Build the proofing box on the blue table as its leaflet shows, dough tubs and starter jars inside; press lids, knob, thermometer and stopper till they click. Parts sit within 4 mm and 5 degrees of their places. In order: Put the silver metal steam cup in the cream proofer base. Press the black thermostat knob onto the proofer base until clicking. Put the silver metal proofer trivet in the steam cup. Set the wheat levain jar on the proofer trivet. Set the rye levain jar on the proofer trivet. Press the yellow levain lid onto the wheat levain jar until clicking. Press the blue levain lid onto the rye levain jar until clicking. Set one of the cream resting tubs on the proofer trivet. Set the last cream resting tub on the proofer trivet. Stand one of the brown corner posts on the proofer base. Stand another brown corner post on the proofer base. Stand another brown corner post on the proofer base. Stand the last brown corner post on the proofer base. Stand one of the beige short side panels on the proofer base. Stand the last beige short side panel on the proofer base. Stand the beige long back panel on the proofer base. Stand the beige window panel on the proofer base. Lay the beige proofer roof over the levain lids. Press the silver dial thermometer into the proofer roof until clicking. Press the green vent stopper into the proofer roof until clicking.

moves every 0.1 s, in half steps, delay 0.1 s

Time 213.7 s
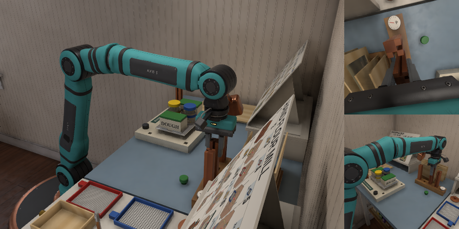C526 R527624431500600500408500540026

R498434504
R499446501
R499466501
hold
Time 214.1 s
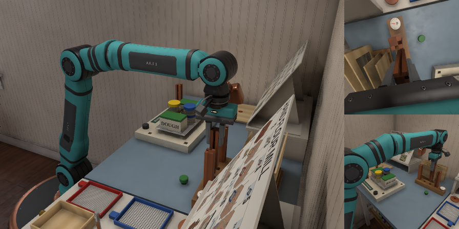C526 R527614431500600500408500540026

hold
hold
hold
R497478506
R495456512
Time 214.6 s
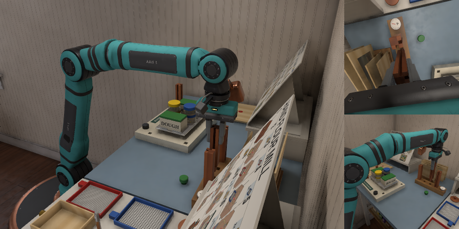C526 R527613431500600500408500540026

R489428539
R484412571
R476416613500502500500
R473432646
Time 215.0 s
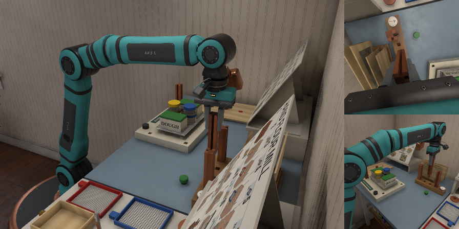C526 R526602438500600500408500540026

R473458667501504501500
R480474677501504501500
R491488684503506500500
R502494684
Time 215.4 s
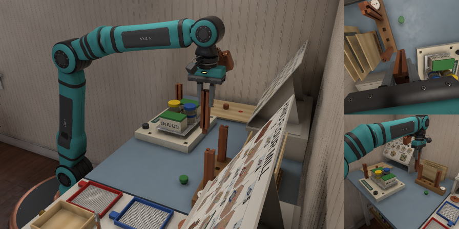C526 R522595464500600499409500542026

R516498685501504499500
R523498684501504499500
R535498682501506499500
R540498682
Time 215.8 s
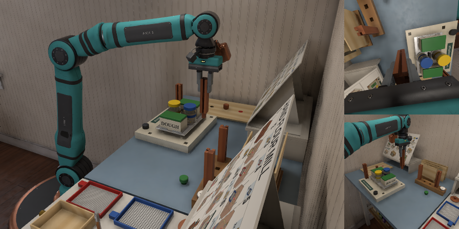C526 R524595494500600499410500544026

R546500679503504500500
R549504677503504500500
R547524665
R542550648501504499500
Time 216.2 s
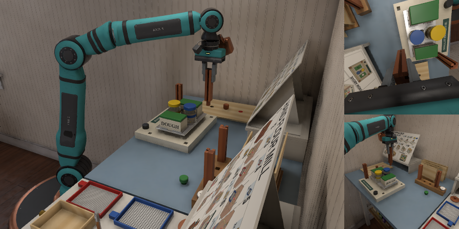C526 R532596522500600499412500547026

R531584612
R523608576
R513606542
R506586519500502500500
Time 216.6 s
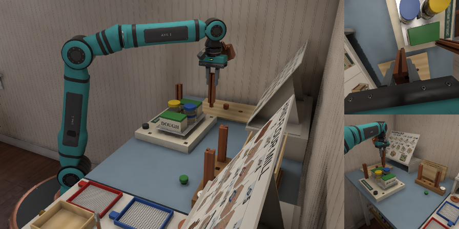C526 R537609540500600499412500548026

R500552506
hold
hold
hold
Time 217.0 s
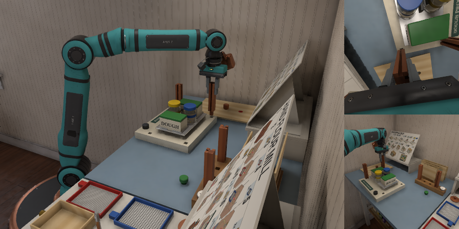C526 R538618542500600499413500549026

hold
hold
hold
R499498499
R499498496
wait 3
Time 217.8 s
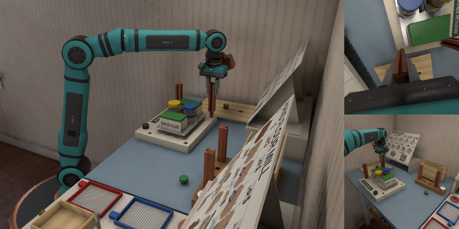C526 R538618542500600499413500549026

hold
R497498500
R497502500
R497504500
R497508500
R497510500
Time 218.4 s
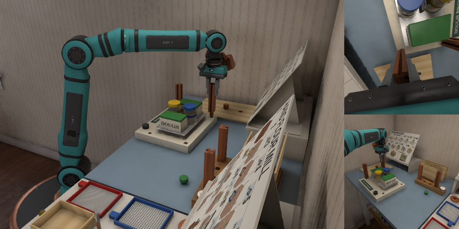C526 R538619542500600499413500549026

R497512500
R497512500
R497512500
R499514499
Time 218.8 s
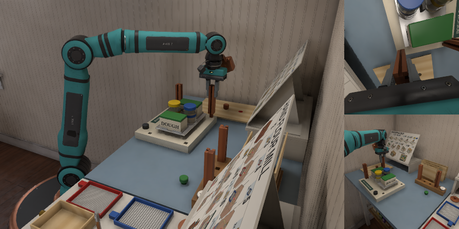C526 R538621542500600499413500549026

R499514499
R499512499
R497512500
R497512500
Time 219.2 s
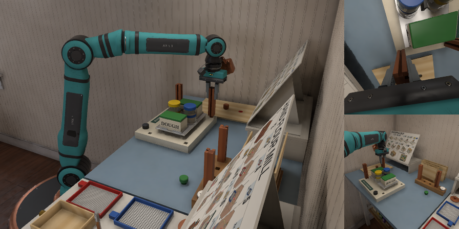C526 R538624542500600500413500549026

R497512500
R499508499
R499504499
hold
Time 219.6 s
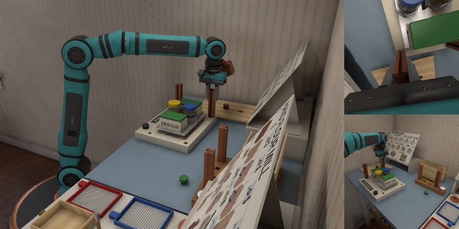C526 R538626542500600499413500549026

hold
R497500500500500500512
hold
hold
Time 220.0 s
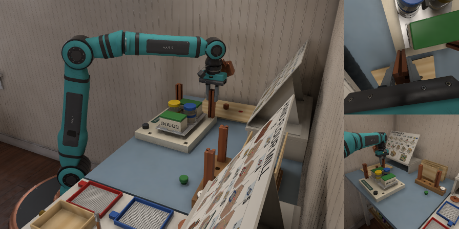C526 R538626542500600500413500549037

hold
R499490499
R499474499
R499450499
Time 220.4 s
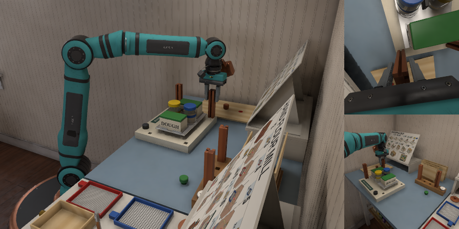C526 R538625542500600499413500549038

R497416497501502499500
R496392487501506499500
R494390457500520500500
R491406422500534500500
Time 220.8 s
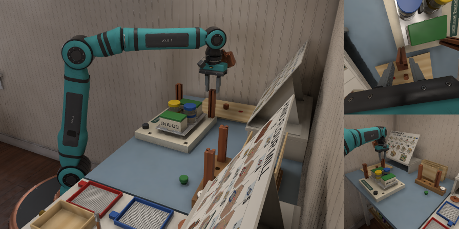C526 R538613541500600500413500550038

R492430383500552500500
R490452358500566500500
R492470345500576500500
R497484341500580500500
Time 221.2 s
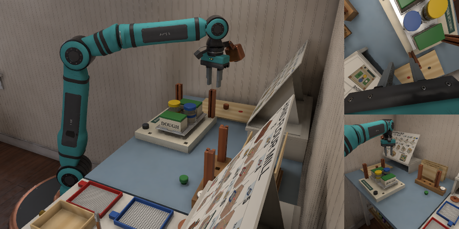C526 R537602522500600500432500573038

R500492341500584500500
R501496343499586501500
R501498343499586501500
R502500342497584500500
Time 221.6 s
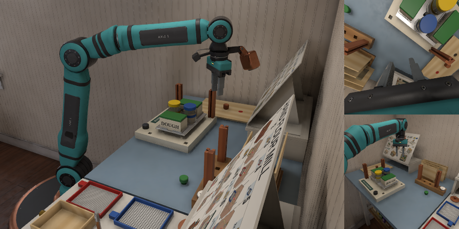C526 R537601497500600501473499596038

R501502340497582500500
R498502340497578500500
R497504344499570501500
R496512361499556501500
